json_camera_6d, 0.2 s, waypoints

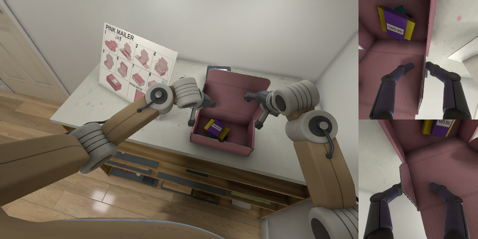R 277 -52 631, 8 -2 100, -84 -55 5, 47, tips 0 -32 146, 0 32 147. L 93 -57 688, 31 5 95, -94 -14 32, 23, tips 0 23 147, 0 -16 147. Base. Head 16 53. Camera 652, 0 -60 -80
{"right": {"position": [0.277, -0.052, 0.631], "rotation": [-0.542, 0.838, 0.058, -0.837, -0.545, 0.055], "gripper": 0.047, "thumb": [0.000, -0.032, 0.146], "index": [0.000, 0.032, 0.147]}, "left": {"position": [0.093, -0.057, 0.688], "rotation": [-0.151, 0.988, -0.001, -0.938, -0.143, 0.317], "gripper": 0.023, "thumb": [0.000, 0.023, 0.147], "index": [0.000, -0.016, 0.147]}, "base": [0.000, 0.000, 0.000], "head": [0.278, 0.927]}

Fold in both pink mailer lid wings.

{"right": {"position": [0.277, -0.052, 0.631], "rotation": [-0.543, 0.838, 0.057, -0.836, -0.546, 0.054], "gripper": 0.045, "thumb": [0.000, -0.030, 0.146], "index": [0.000, 0.032, 0.147]}, "left": {"position": [0.092, -0.057, 0.688], "rotation": [-0.151, 0.988, -0.001, -0.938, -0.143, 0.317], "gripper": 0.017, "thumb": [0.000, 0.022, 0.146], "index": [0.000, -0.011, 0.147]}, "base": [0.000, 0.000, 0.000], "head": [0.276, 0.926]}
